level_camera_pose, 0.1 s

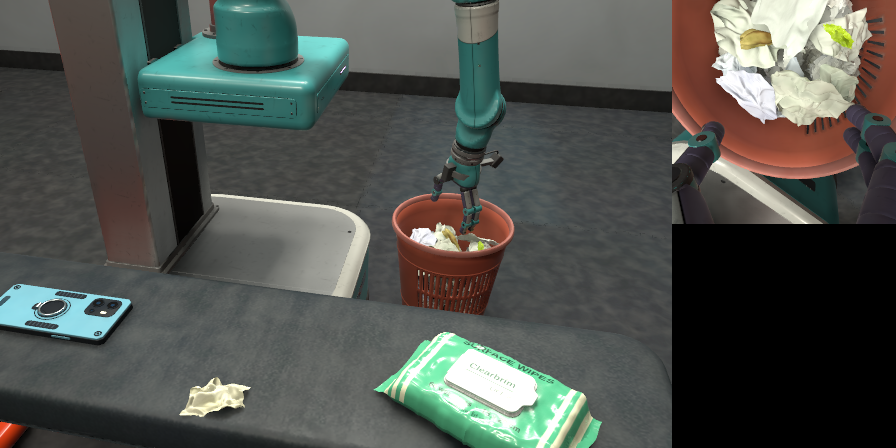R 225 567 1017, -10 98 17, 50 19 -84, 87, tips 0 -51 123, 10 50 124, -10 51 124. Camera 876, 0 51 86, 100 0 0
R556642504490598517550519416087t500500500i500500500m500500500

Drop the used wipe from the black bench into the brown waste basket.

R552632496490598515548518414101t500492499i500507500m500507500
